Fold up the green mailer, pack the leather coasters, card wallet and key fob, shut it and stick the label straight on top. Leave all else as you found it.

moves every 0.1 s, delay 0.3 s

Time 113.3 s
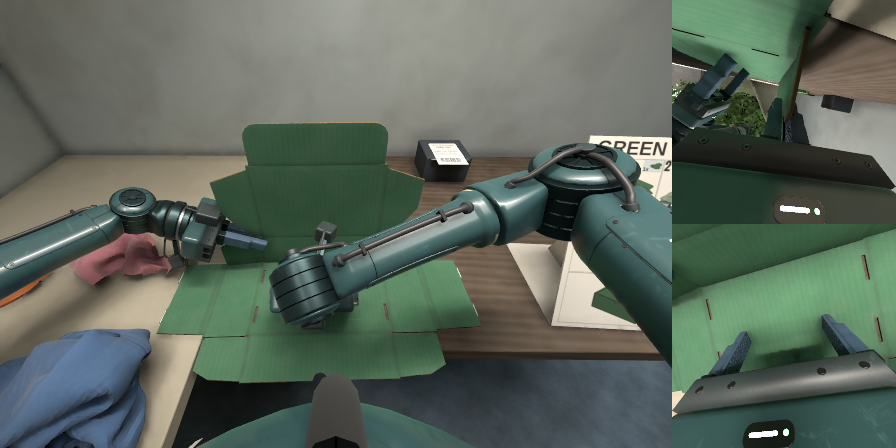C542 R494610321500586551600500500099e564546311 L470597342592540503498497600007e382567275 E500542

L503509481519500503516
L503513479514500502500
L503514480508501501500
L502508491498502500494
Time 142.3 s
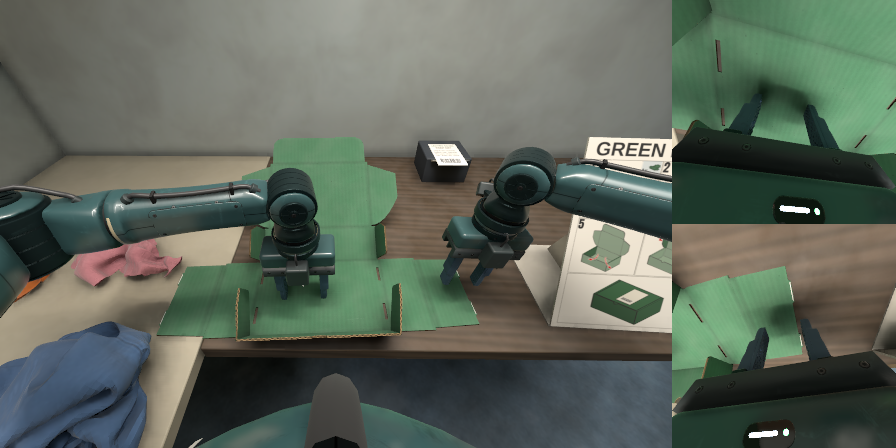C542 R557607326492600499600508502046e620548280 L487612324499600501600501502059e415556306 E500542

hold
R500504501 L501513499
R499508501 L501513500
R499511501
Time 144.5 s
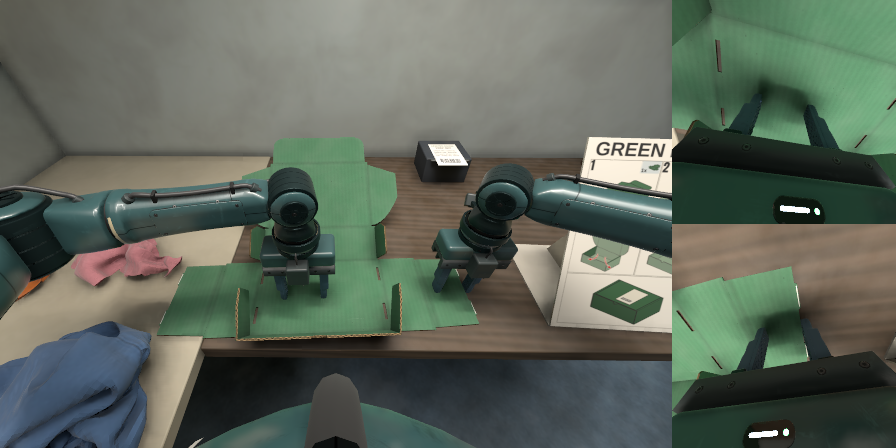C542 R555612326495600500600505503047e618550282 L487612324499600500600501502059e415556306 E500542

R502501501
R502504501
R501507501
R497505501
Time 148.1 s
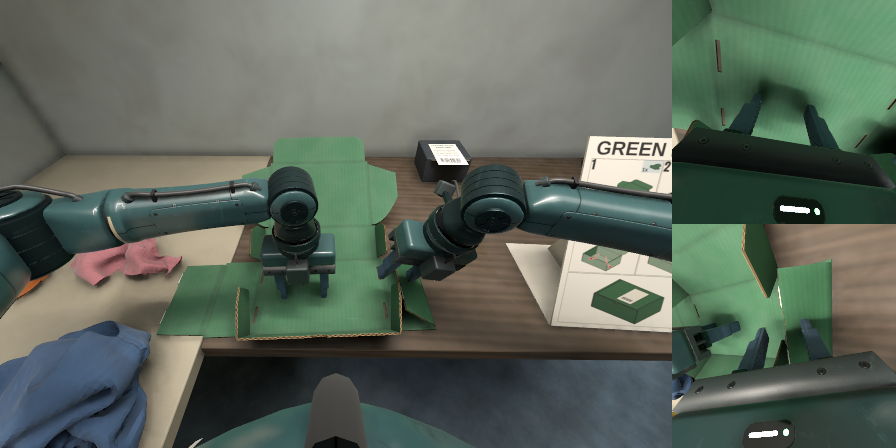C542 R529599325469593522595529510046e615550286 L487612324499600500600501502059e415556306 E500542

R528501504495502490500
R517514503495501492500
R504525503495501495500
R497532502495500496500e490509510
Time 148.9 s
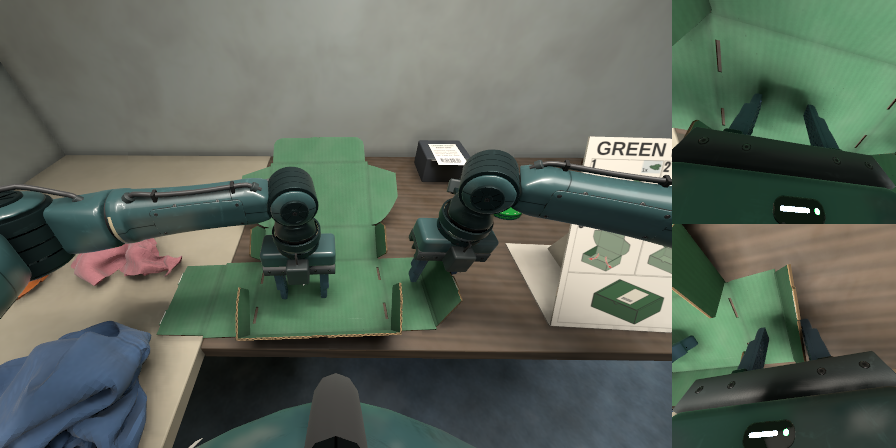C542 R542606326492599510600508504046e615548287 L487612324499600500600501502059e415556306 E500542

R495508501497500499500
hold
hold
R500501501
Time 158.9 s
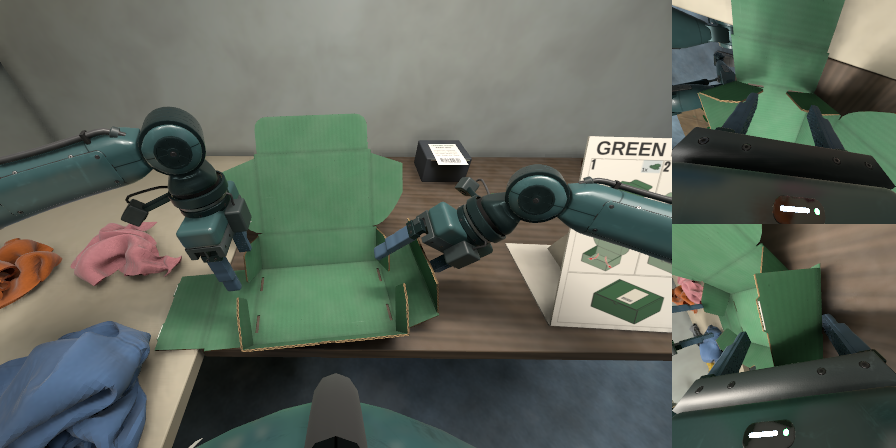C542 R529595327438577513579560514101e623554275 L463592323511599499498501600069e390548291 E500542

hold
L500513501495500501495
L500514501
L500513502496500500495
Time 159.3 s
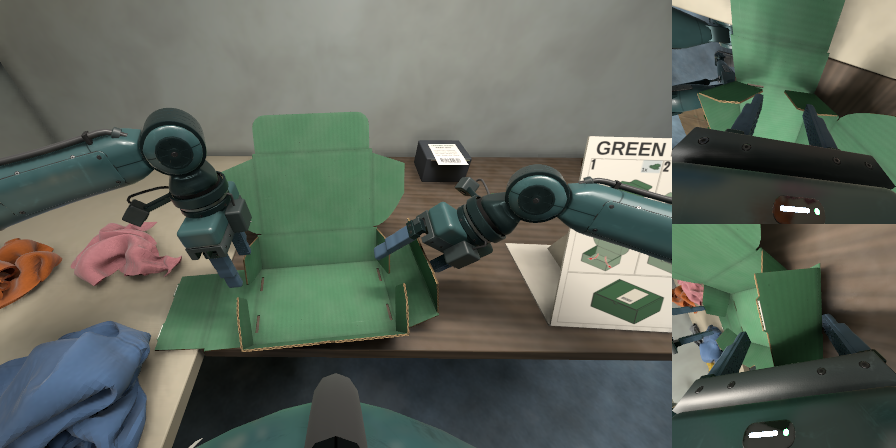C542 R529595327438577513579560514101e623554275 L463593324511599498498502600057e390548291 E500542

L499514502
L499513502496499500494
L500507501
L500504501498500501500
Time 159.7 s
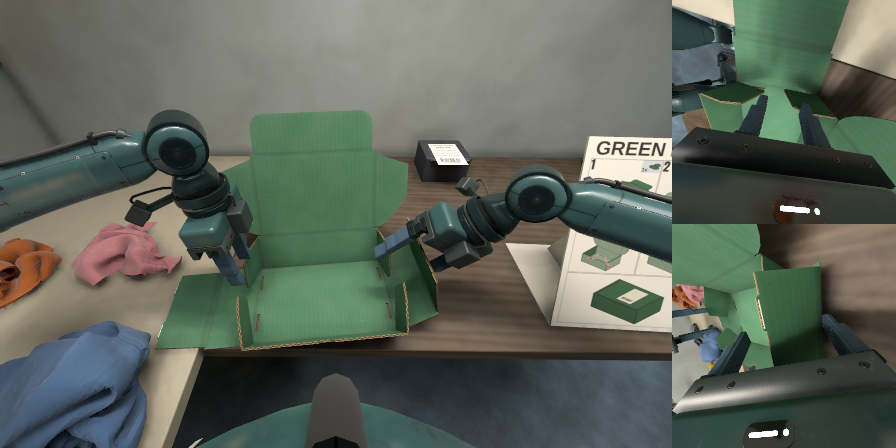C542 R529595327438577513579560514101e623554275 L463594323511599496499504600045e391548291 E500542

L500507501
L500509501
L500510501499500500500
hold
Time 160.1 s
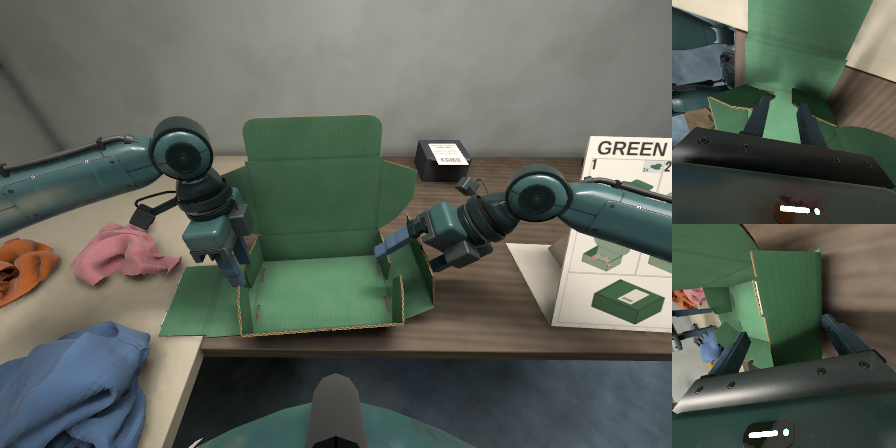C542 R529595327438577513579560514101e623554275 L463596323511599493498507600038e391549291 E500542

hold
R496496504500498500497
R493490506500497501500
R490488503500497501496
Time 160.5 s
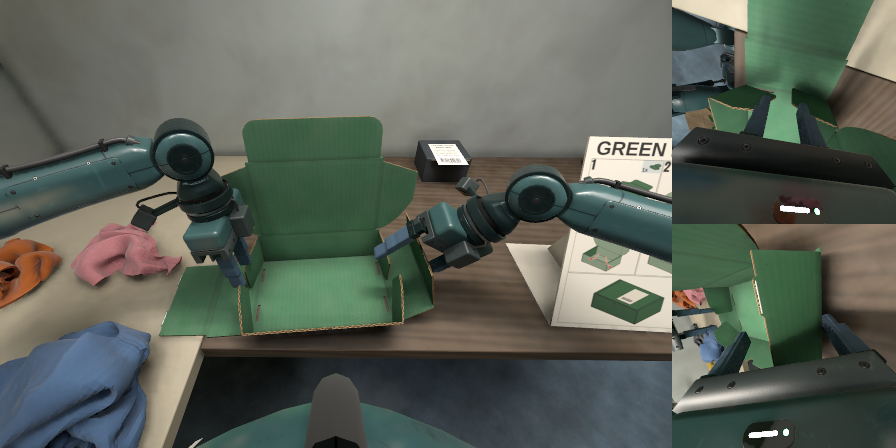C542 R529595327438577513579560514101e623554275 L463596324511599493498507600037e391550292 E500542

R489490498500499501500
R485493500499499503504
R483497505499499505500
R483501511499499506500e492503510
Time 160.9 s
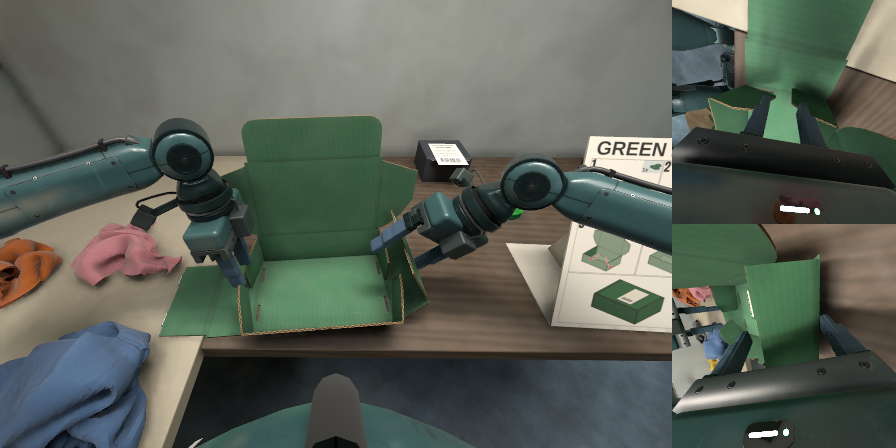C542 R526592328437577511578561517095e621553277 L463596324511599493498507600037e391550292 E500542

R484504513500499505487
R489506515
R494508514500500499476
R497509509500502491500
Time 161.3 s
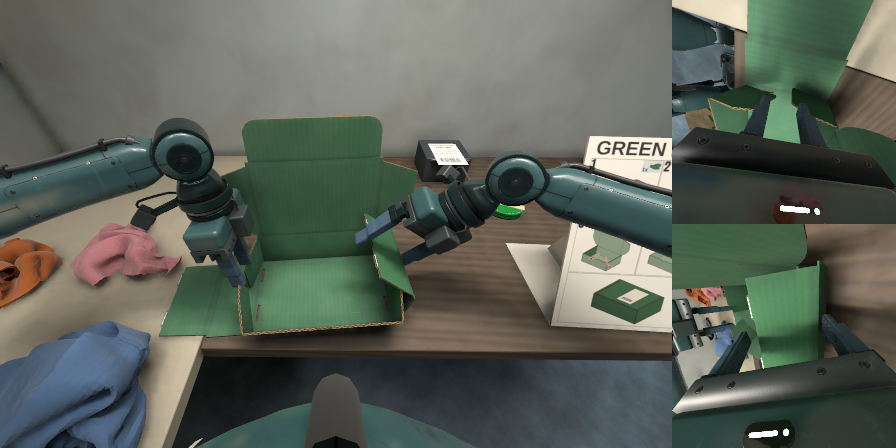C542 R519590330432573510573566517099e618554281 L463596324511599493498507600037e391549292 E500542

R496511504501503484490
R497512501503504480492
R501514501504505479485
R503520501505506478500
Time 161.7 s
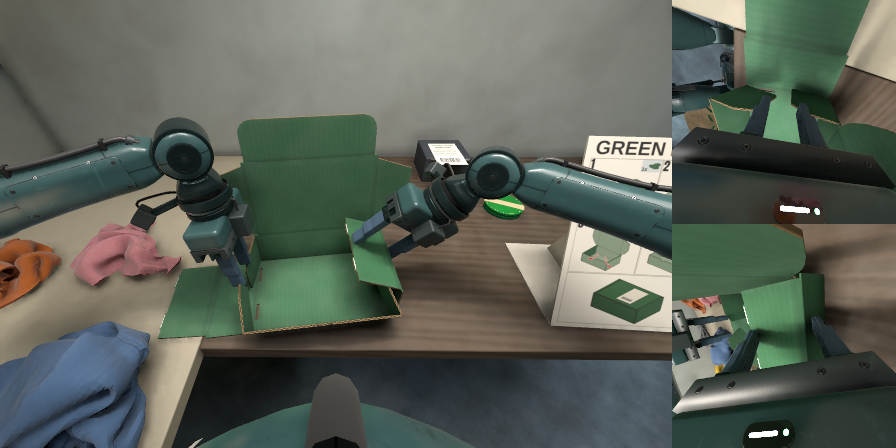C542 R517593334438578511578560517074e614554286 L463596324511599493498507600037e391549292 E500542

R502526500507506477490
R504533500508507476500
R505541501509508475482
R500503503499500500500 L500502503499500500500
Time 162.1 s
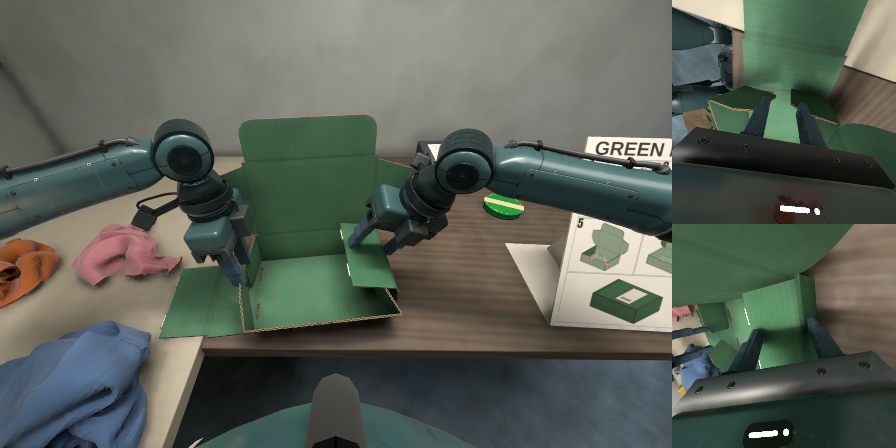C541 R516593335460589522592537515062e608548294 L463597325511599495498505600037e391550292 E500542

R500504504495498505500
R496506504498499501515
L499505500
L499505500
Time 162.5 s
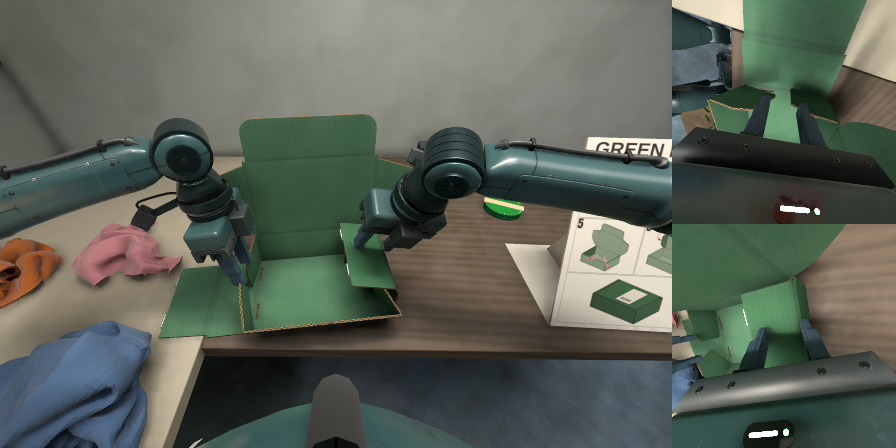C542 R517590335467590529594531514043e605545295 L463596324511599496498504600038e391549291 E500542

hold
hold
R498506502496496508497
R497508504492492517512
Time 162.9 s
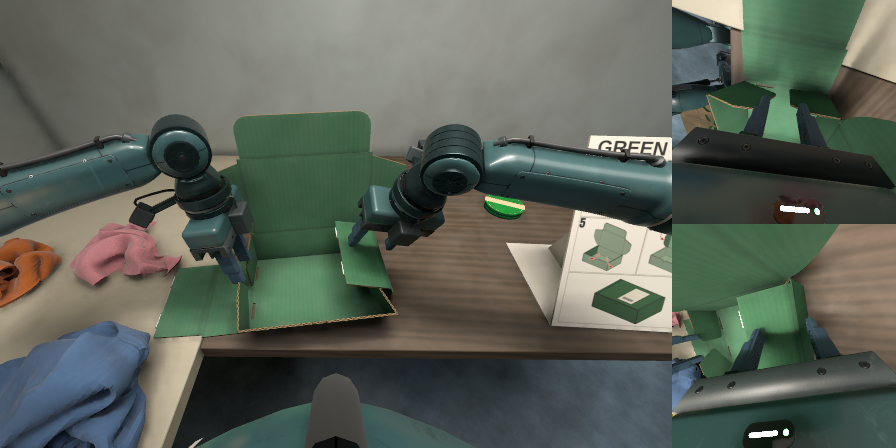C542 R517591335469590530595528514059e604545296 L463595325511599495498505600038e391549291 E500542

R497508506491491521500
R498507506492491520527
R499503504493493518500
R500500501495494515523e506512491
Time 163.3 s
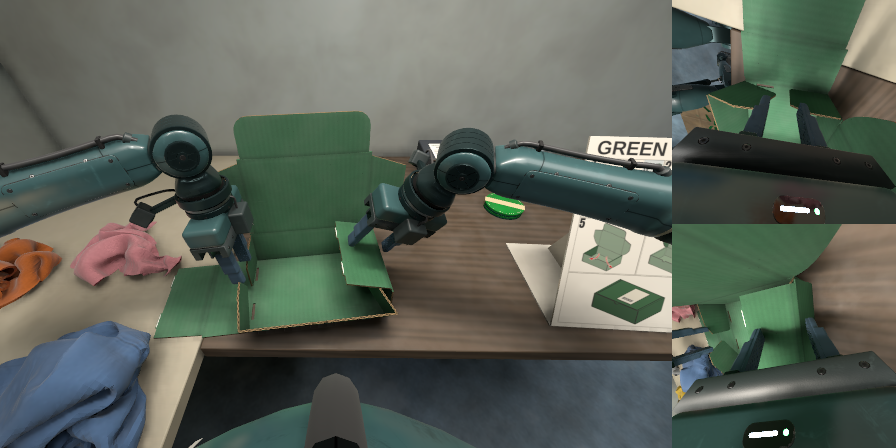C542 R516593336453586520588544518063e608549293 L463596325511599495498505600038e391549291 E500542

R500497496497497509500
R501495493499499504500 L500505500499500500514
R503496492500500500500 L500501501495497500500
R507497494500500498500 L499498502492494500527
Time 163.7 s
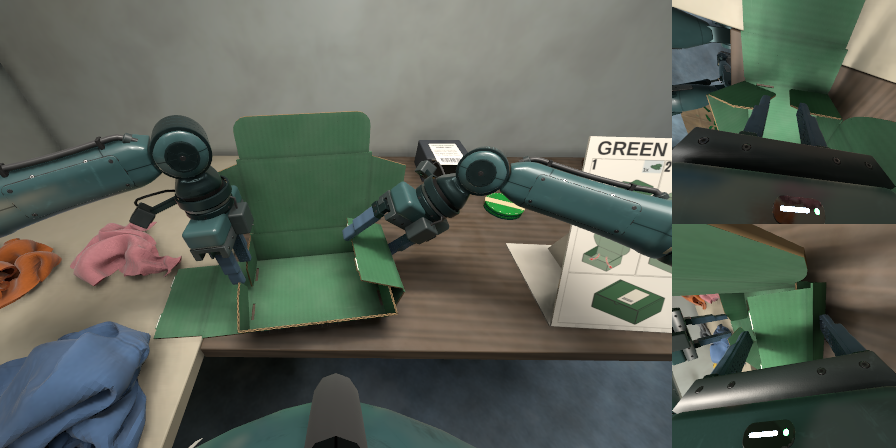C542 R515594337433574507573565521099e611556288 L463596325511599495498505600038e391549291 E500542

R508499495500500497500 L499497504490493500500
R508500496500501498500 L498497503491495500522
R506500497500501498500 L500497500493498500500
R505500498 L500498497496499500520
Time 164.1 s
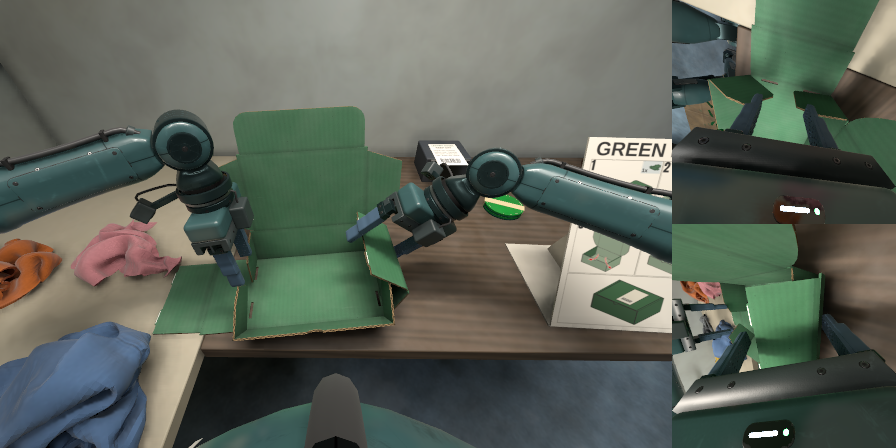C542 R517592334433574507573565521100e614556286 L463594325512599489493512599062e392549292 E500542

R502500499500500499500 L501499495499500500500
L500501493502500500520
R500500500 L501502492503500501500
L501502492503500501500
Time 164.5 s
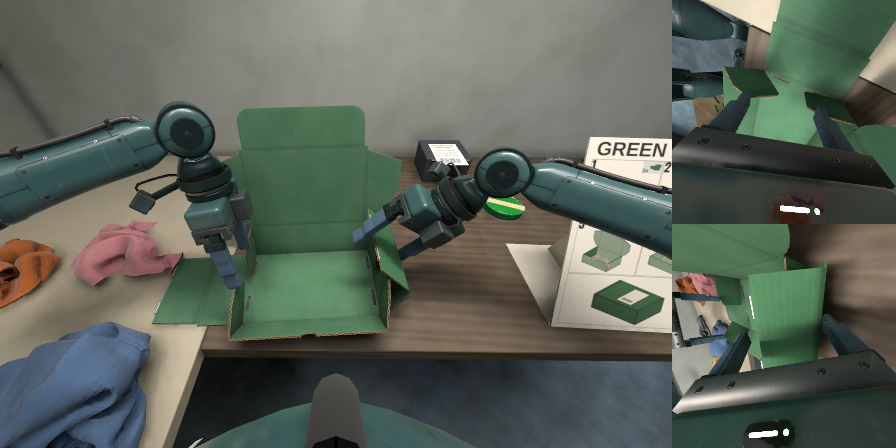C542 R520592332435575507575563521100e616555284 L463592324512598482489519598093e393549293 E500542

L501501495
hold
hold
hold
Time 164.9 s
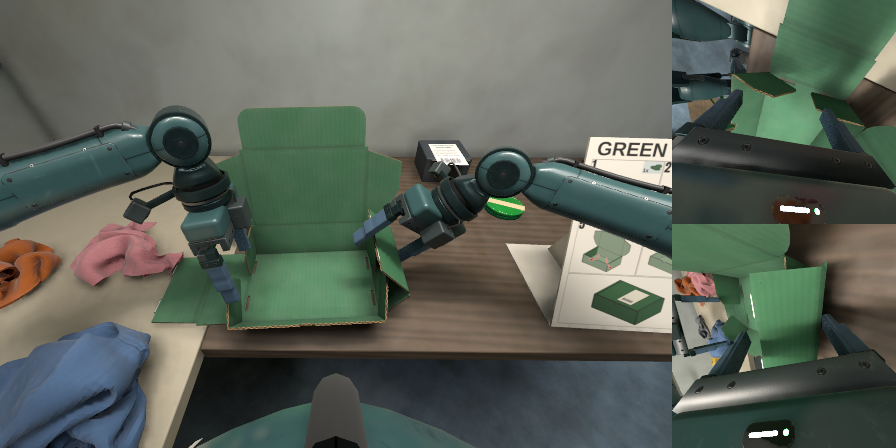C542 R520592332435575507575563521100e616555284 L463593321512598487490515598108e392548292 E500542

L496501503498502500487
L492503505497504499479
L492505505500504500500
L493506504505504500481
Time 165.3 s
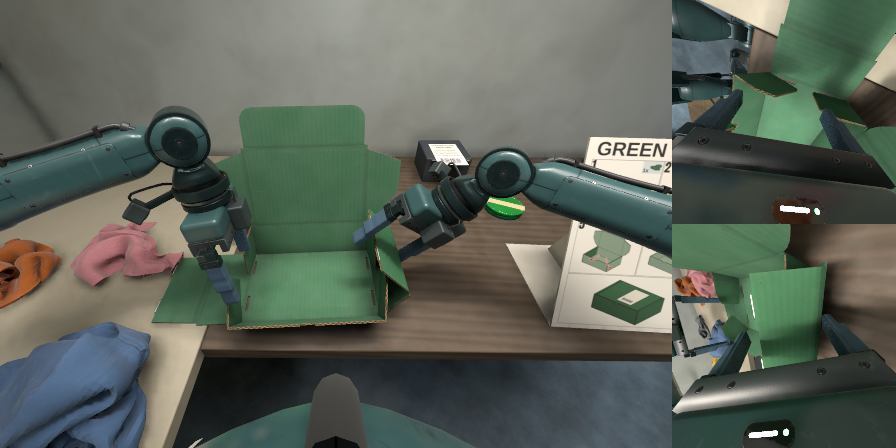C542 R520592332435575507575563521100e616555284 L463593321512598486490515598108e392548292 E500542

L497505504505502501500
L498506504504501501485
L499508505
L499509504501500500484
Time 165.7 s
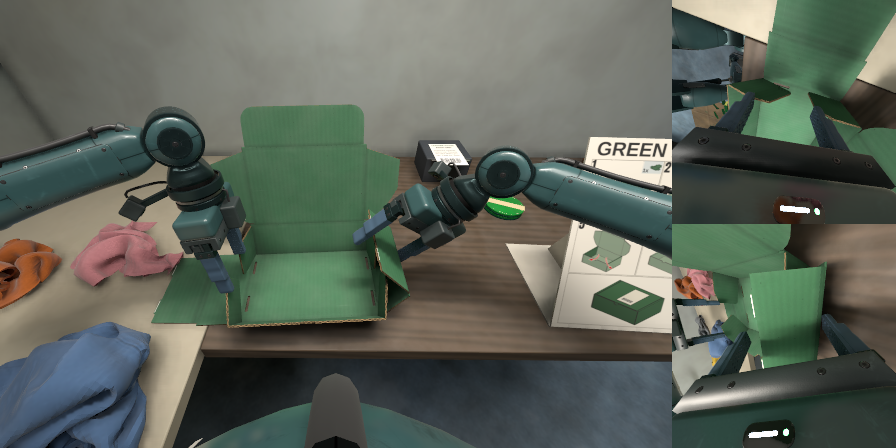C542 R520592332435575507575563521100e616555284 L460593323511599488496512599076e390549291 E500542

L500509504
L500509504502500500484
L500510503501500500500
L500510503499500500500
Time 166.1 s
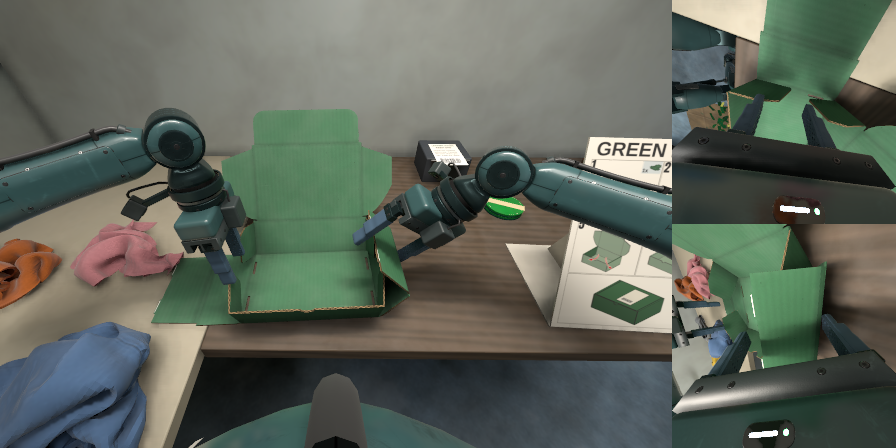C542 R520592332435575507575563521100e616555284 L460595325511599490496510599051e390549291 E500542

L500511502
L500510501
hold
L500507500
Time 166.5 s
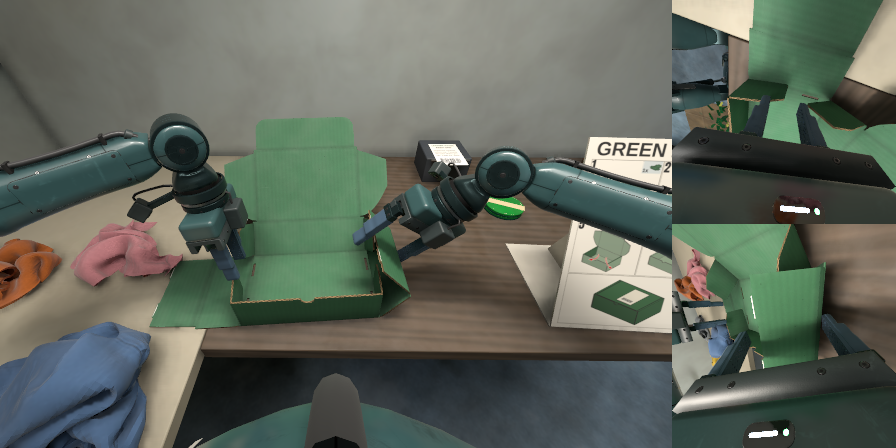C542 R520592332435575507575563521100e616555284 L460597327511599490495511599038e391550291 E500542

hold
hold
L500504502511499501508
L499501504521498502518
L499499505525498502500
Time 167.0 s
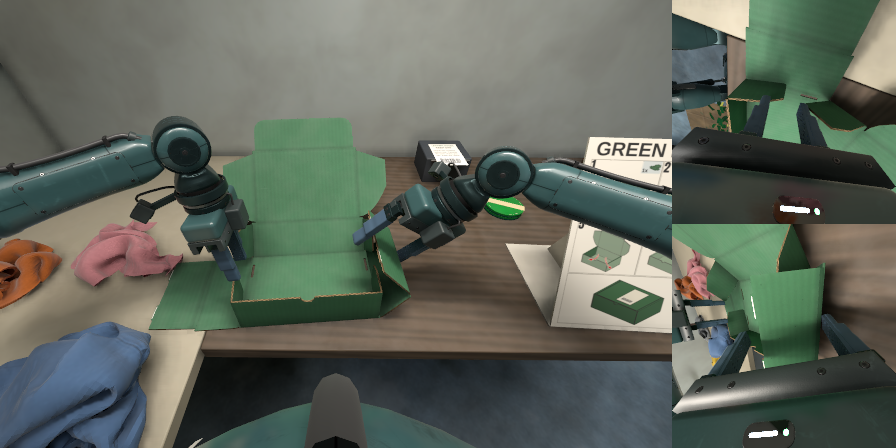C542 R520592332435575507575563521100e616555284 L460598327511599489496511599038e391551291 E500542

L500499504521499502521
L500500505515500502500
L500502505509500501519
L499502506506500501500
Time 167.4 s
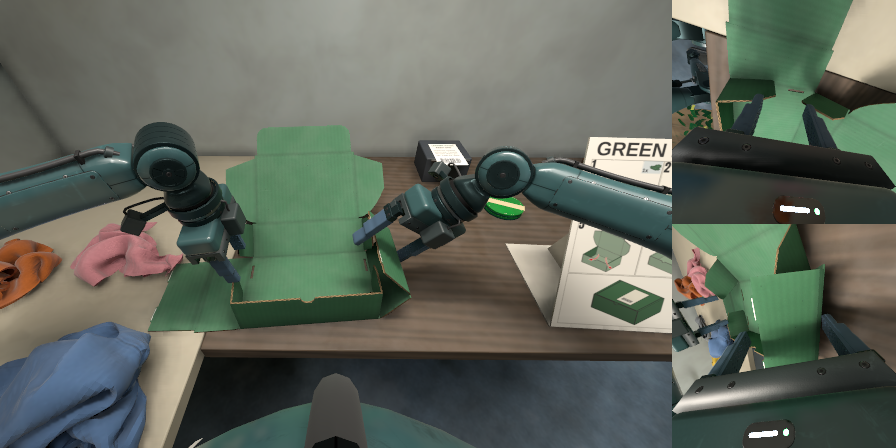C542 R520592332435575507575563521100e616555284 L460596329510598516493485599060e388550288 E500542

L499503506504500501519e498498499
L499504507
L499505506501500500519
L499505507
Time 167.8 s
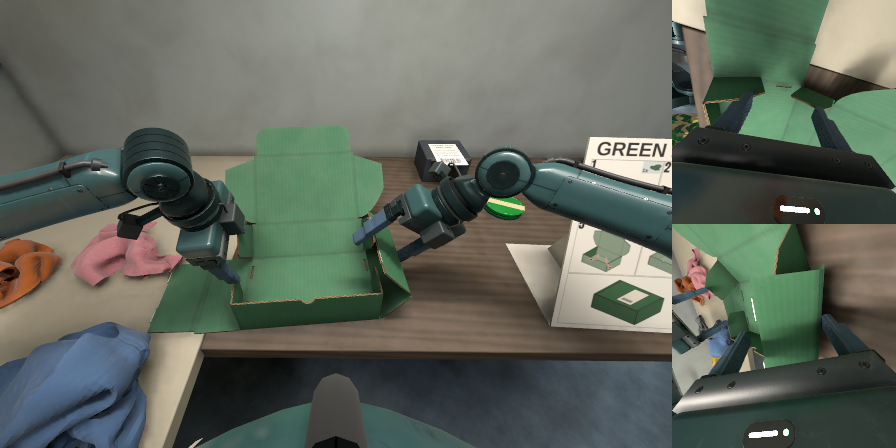C542 R520592332435575507575563521100e616555284 L460594332508596528493473596087e386549286 E500542

L500505506500500500500
hold
L499505504
hold
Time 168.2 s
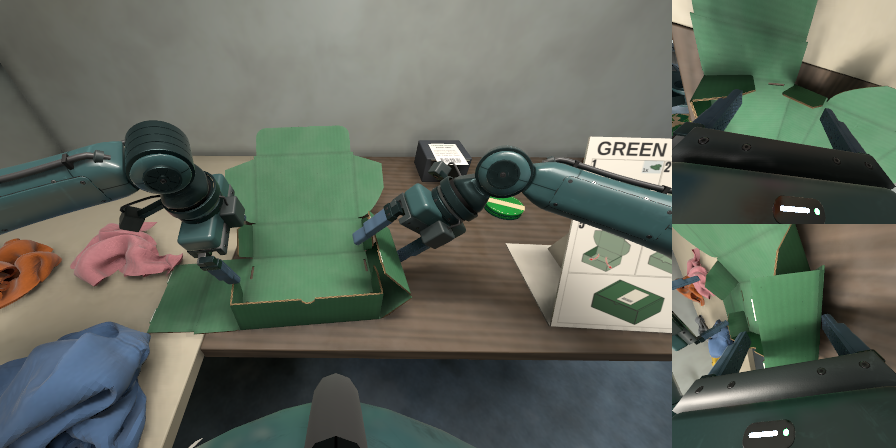C542 R520592332435575507575563521100e616555284 L459593334509596528493473596110e387548287 E500542

hold
L499508502499499500500
L498510501495498500500
L498511500493497500500
L498511499493497500487
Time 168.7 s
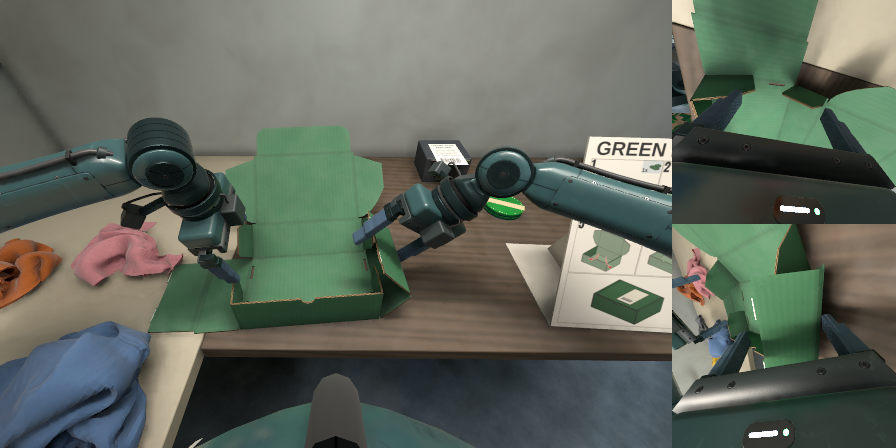C542 R520592332435575507575563521100e616555284 L459593335509596526494474596110e387548288 E500542

L499509496
L500508493502499500477
L501509492
L500509491500500501485
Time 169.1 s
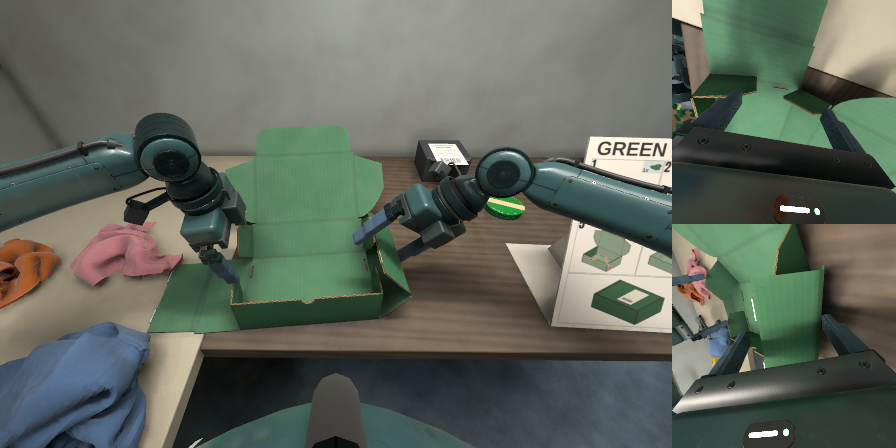C542 R520592332435575507575563521100e616554284 L459594335509598516490484598108e389548289 E500542

L501509491
L501509492498500500487
L501510491495500500500
L501510492494500500486
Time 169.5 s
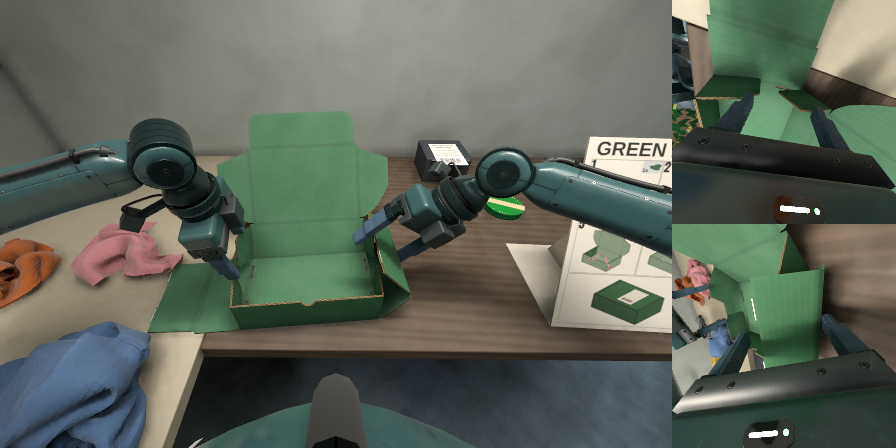C542 R520592332435575507575563521100e616555284 L459594332508597521489480597075e387549288 E500542

L501511491491501499500
L501510492489501499487
L502512491485502498500
L502511493483502498500
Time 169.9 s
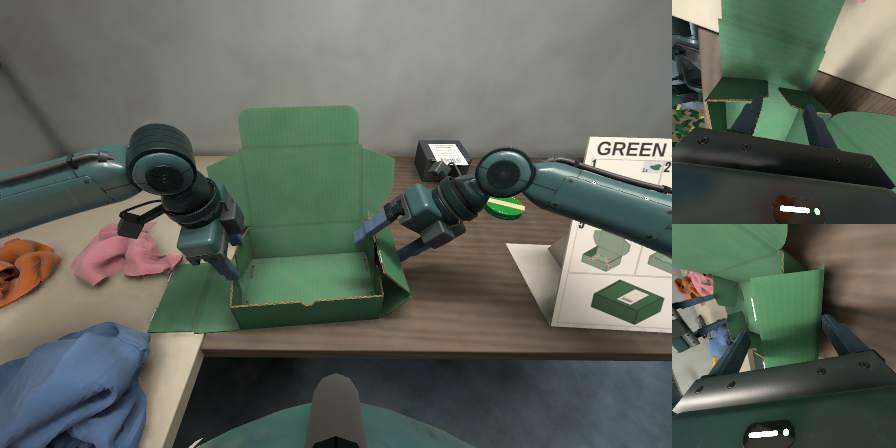C542 R520592332435575507575563521100e616555284 L459595329508598518489483598052e387549287 E500542

L501511494486501499500
hold
hold
R492498499500501501500
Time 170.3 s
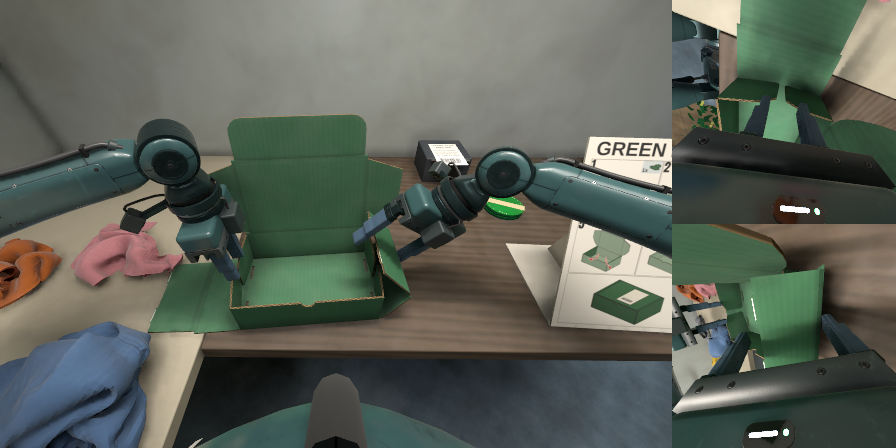C542 R520592332435575508575563521100e616555284 L460596327511599501491500600037e389550289 E500542

R484496499499503502500
R481497503499502504500
R483501510500500504487
R489505514
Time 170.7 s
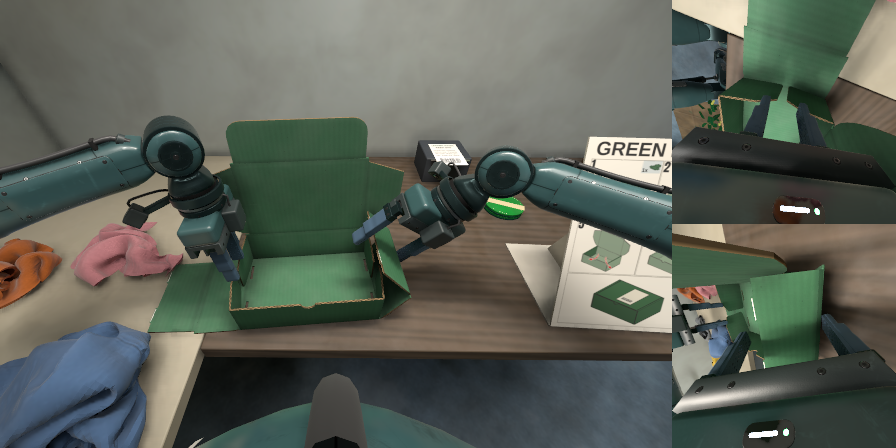C542 R519591332435575508575563520100e615555284 L459596327511599495491505599037e389550290 E500542

R493507514500500499479
R497509509500502491500e489492512
R499510504501503483488e486483516
R499510501503504479500
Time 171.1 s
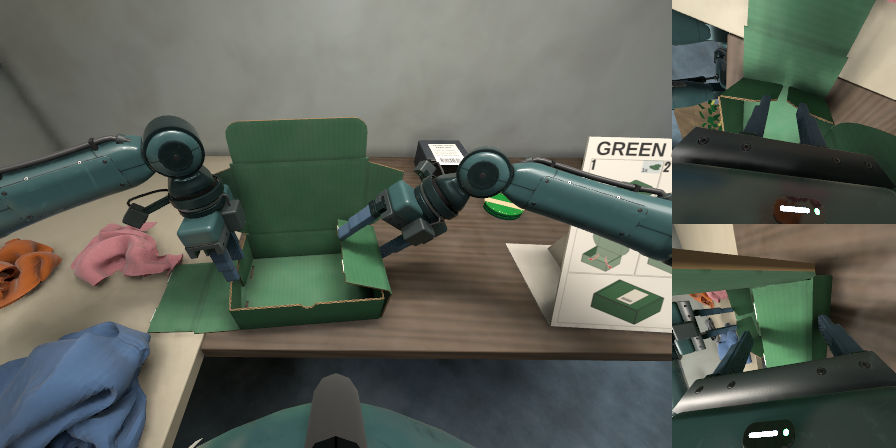C542 R512591335432572508572566519087e611556288 L460596326511599495491506599037e390550290 E500542

R499511500505505479495
R500513500507505479500
R499514500508505480494
R501515500510506481500
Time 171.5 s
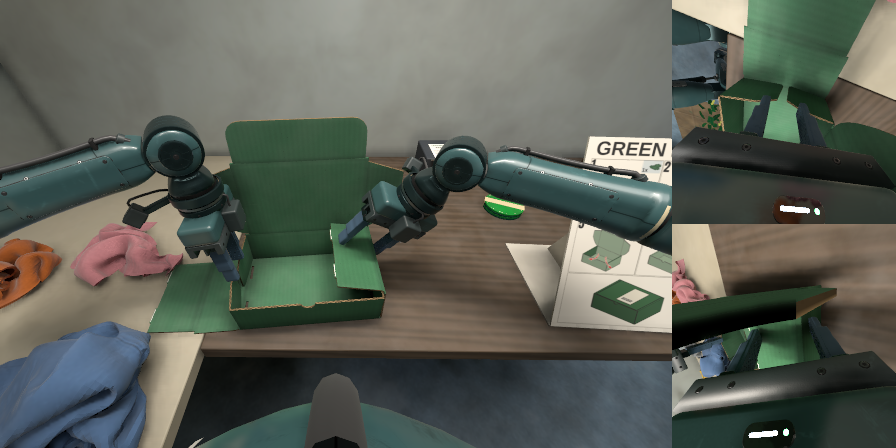C542 R512595337448584512585550517066e606551294 L460596326511599495491506599037e390550290 E500542

R501516500511506482486
R504518501514506485500
R504520500515505489490
R505518500515504494490
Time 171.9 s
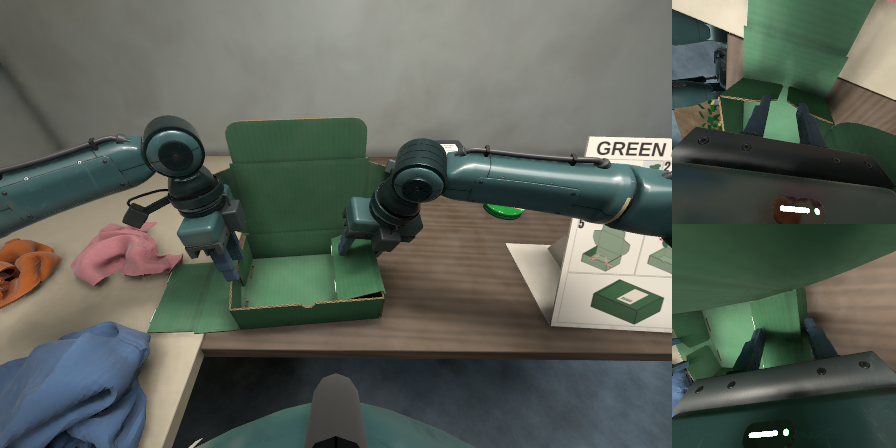C542 R512600337476593526597521514055e597546301 L460596327511599495491506599037e390550290 E500542

R506513500514502497472e500504500
R507508500510500500500
R506504500506500501490
R506504500502500500490
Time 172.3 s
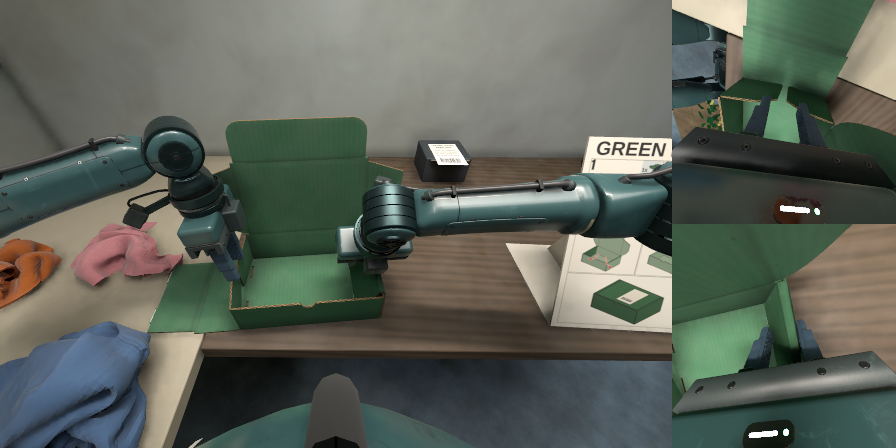C542 R515605338495588548600501508033e591546304 L460596327511599496491505599037e390550290 E500542

R505504500500501498491
R506503500499501498491
R504503500499500498494
R503502500499500499495
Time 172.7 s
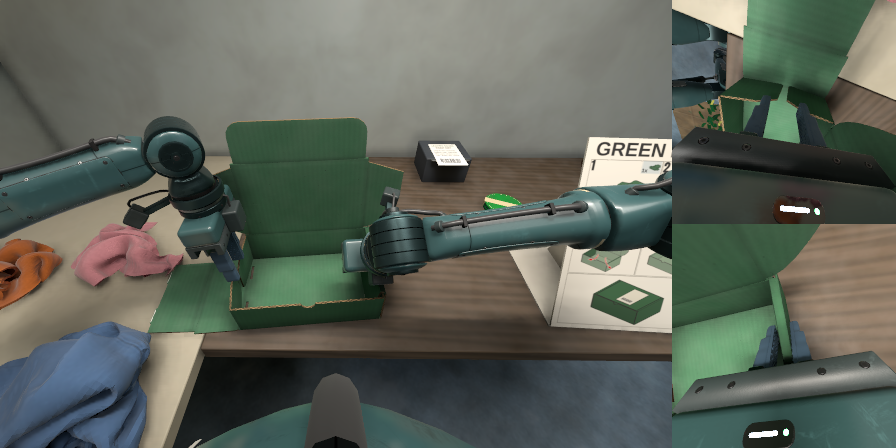C542 R517606338494581558600502508017e594547303 L460597327511599496491505599037e390550290 E500542

R503502500499500499495
hold
hold
R501504500499500500509
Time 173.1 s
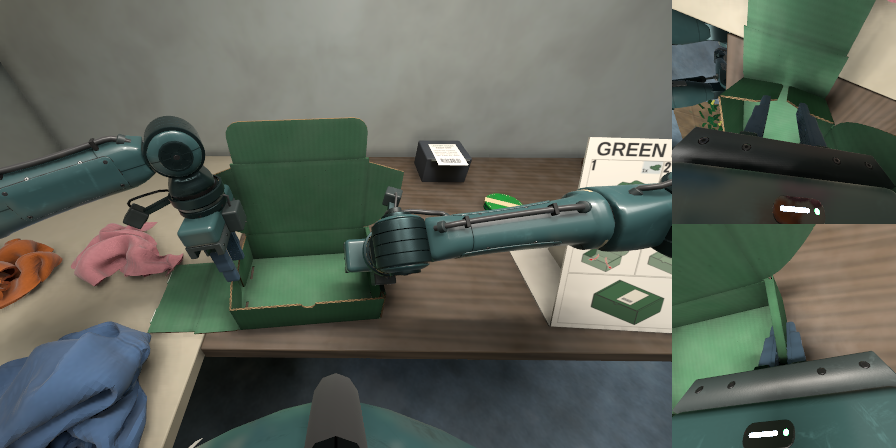C542 R518606338495581558600500508008e594547302 L460597326511599495491506599037e390550290 E500542

R499507500
R499510500
R499513500
R500515500
R500517500
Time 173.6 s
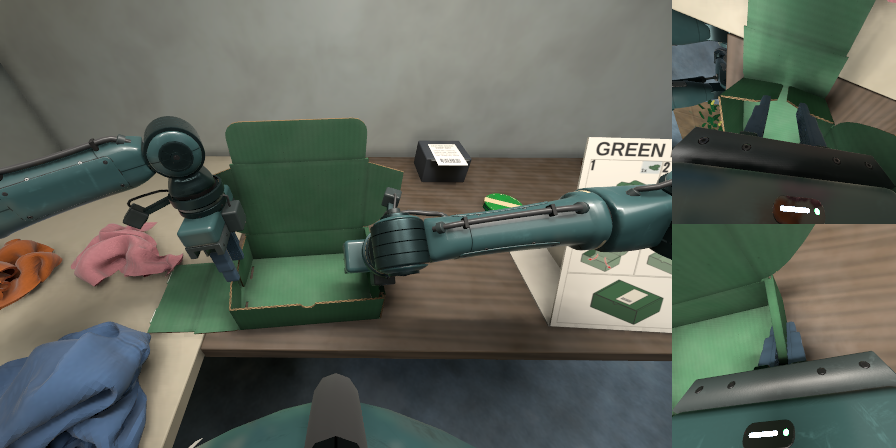C542 R518606338495581558600500508009e594547303 L459597327511599496491505599037e390550290 E500542

R500518500
R500520500499500500500
hold
hold
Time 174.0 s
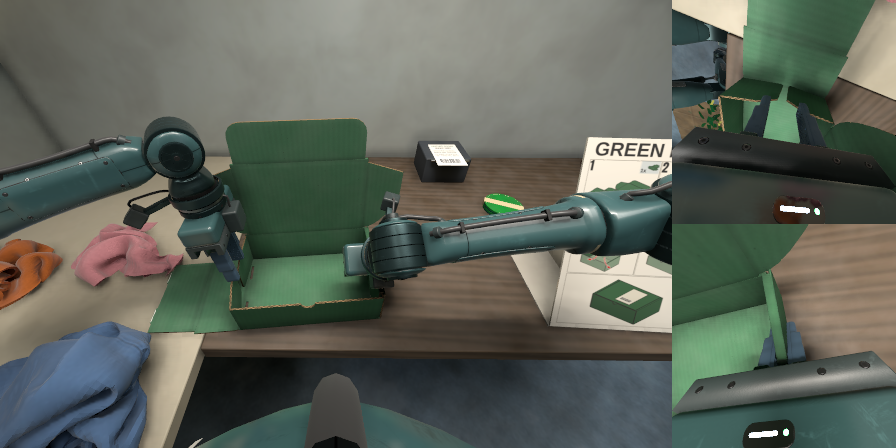C542 R518609338496582558600500508010e593549303 L459597327511599496491505599037e390550290 E500542

hold
hold
R499518501
R499516501
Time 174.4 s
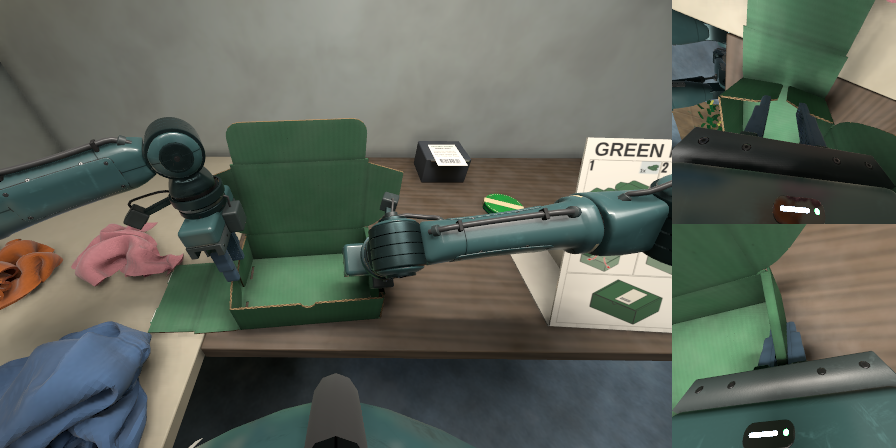C542 R518609338496583556600500508009e593549303 L459597327511599496491505599037e390550290 E500542

R499509501
R500502500501500500520
R499500501
R499500501
